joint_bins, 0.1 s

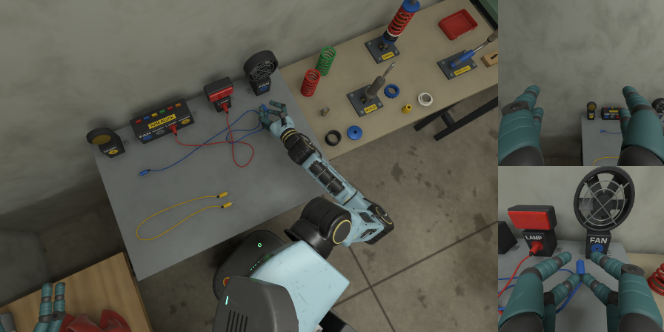R joints -40 26 26 124 3 -26 124, 435 -473 88, 89 -30 -34, -32 -95 1, 25, tips 19 -21 131, 19 21 131, -19 9 131, -19 -9 131. L joints 95 117 -56 141 -68 29 -81, 408 284 509, 90 -43 -7, -43 -90 3, 112, tips 19 66 131, 19 -66 131, -19 -66 131, -19 66 131. Torso joints 688. Base. Camera 161 -68 1127, 17 -19 -97, -74 -67 0

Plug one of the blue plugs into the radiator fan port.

136 127 125 120 125 128 127 58 128 128 128 128 128 128 128 128 128 128 128 128 128 128 128 128 128 128 128 255 128 128 128 128 128 128 128 128 128 128 128 128 128 128 128 128
